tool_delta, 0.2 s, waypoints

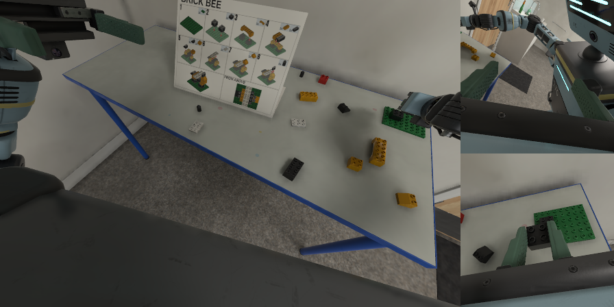R 539 347 389, 42 54 73, 87 -1 -50, 30. L -155 91 215, 91 7 -41, -37 -33 -87, 110. Base. Camera 452, 0 84 54, 100 0 0

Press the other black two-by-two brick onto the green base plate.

R509546527499500501470 L500500500
